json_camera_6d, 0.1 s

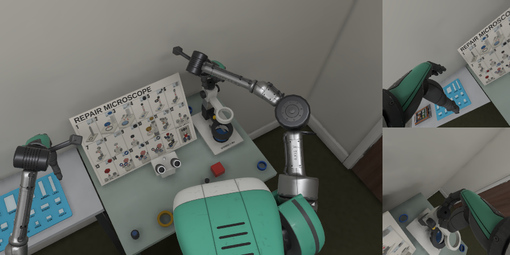R 72 -167 1288, -2 54 84, 66 -62 42, 32, tips 16 23 124, 24 70 125, 6 70 125, -10 42 57, -22 41 51. L -397 92 990, -2 54 84, 48 74 -47, 96, tips 15 12 123, 21 -106 124, 4 -106 125, -13 -107 122, -28 -104 102. Base. Camera 1229, 2 -54 -84
{"right": {"position": [0.072, -0.167, 1.288], "rotation": [-0.748, -0.565, 0.348, 0.664, -0.621, 0.416], "gripper": 0.032, "thumb": [0.016, 0.023, 0.124], "index": [0.024, 0.070, 0.125], "middle": [0.006, 0.070, 0.125], "ring": [-0.010, 0.042, 0.057], "little": [-0.022, 0.041, 0.051]}, "left": {"position": [-0.397, 0.092, 0.990], "rotation": [0.876, -0.397, 0.274, 0.482, 0.741, -0.468], "gripper": 0.096, "thumb": [0.015, 0.012, 0.123], "index": [0.021, -0.106, 0.124], "middle": [0.004, -0.106, 0.125], "ring": [-0.013, -0.107, 0.122], "little": [-0.028, -0.104, 0.102]}, "base": [0.000, 0.000, 0.000]}

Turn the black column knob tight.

{"right": {"position": [0.072, -0.167, 1.287], "rotation": [-0.674, -0.628, 0.390, 0.739, -0.558, 0.377], "gripper": 0.034, "thumb": [0.016, 0.022, 0.124], "index": [0.024, 0.072, 0.125], "middle": [0.006, 0.071, 0.125], "ring": [-0.010, 0.042, 0.056], "little": [-0.021, 0.041, 0.051]}, "left": {"position": [-0.396, 0.091, 0.989], "rotation": [0.876, -0.397, 0.273, 0.482, 0.741, -0.467], "gripper": 0.096, "thumb": [0.015, 0.012, 0.123], "index": [0.021, -0.106, 0.124], "middle": [0.004, -0.106, 0.125], "ring": [-0.013, -0.107, 0.122], "little": [-0.028, -0.104, 0.102]}, "base": [0.000, 0.000, 0.000]}
